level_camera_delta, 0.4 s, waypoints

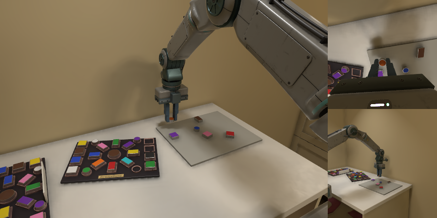R 24 416 760, -1 100 -1, 92 1 38, 21. Base. Camera 469, 0 45 89, 100 1 0

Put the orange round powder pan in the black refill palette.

R432497349500453500494 B500500500
